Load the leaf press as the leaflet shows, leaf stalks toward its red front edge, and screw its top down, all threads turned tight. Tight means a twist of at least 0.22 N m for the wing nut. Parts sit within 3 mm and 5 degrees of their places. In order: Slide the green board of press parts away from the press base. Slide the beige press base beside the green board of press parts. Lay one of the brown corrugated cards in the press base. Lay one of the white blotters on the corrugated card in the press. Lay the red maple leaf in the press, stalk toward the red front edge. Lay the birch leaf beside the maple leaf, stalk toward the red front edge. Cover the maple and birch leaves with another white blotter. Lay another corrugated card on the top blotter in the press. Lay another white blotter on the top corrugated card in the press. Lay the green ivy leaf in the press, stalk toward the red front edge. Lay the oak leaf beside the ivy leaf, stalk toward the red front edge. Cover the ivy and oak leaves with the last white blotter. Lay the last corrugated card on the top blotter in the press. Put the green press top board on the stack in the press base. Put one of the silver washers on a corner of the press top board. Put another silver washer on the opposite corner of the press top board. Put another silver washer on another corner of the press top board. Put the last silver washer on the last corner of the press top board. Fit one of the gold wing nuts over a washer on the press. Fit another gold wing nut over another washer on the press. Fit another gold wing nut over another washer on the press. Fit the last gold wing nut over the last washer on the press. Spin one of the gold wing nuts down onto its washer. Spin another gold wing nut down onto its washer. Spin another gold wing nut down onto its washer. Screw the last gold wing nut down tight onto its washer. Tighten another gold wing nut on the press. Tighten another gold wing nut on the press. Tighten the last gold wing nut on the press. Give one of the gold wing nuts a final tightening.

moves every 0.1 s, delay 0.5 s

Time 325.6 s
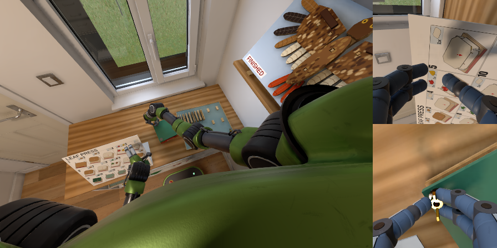C564 R433722361499600500600501503005t500488645i512509646m488510646e509638304 L416679299441537571513592463018t500518646i512483646m488483647e432637181 E480564

hold
R501499499
R501501499
R501502499
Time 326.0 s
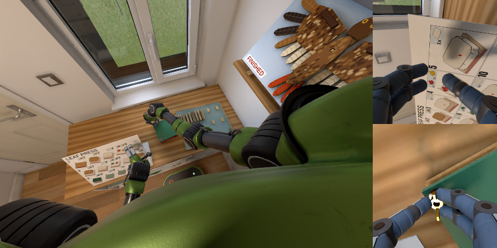C564 R434722361500600500600500503005t500488645i512510646m488511646e509638304 L416679299441537571513592463018t500518646i512483646m488483647e432637181 E480564

R501503500
R501503500
hold
hold
hold
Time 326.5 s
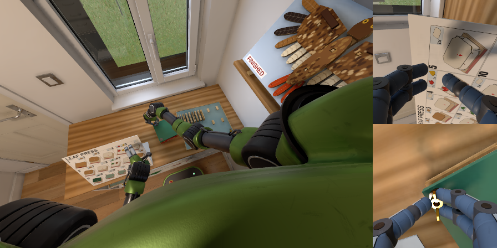C564 R434722361500600500600500503005t500488645i512510646m488511646e509638304 L416679299440537571513592463018t500518646i512483646m488483647e432637180 E480564

R501500499
R501498499
R502497499500500502500
R502497500500500505500
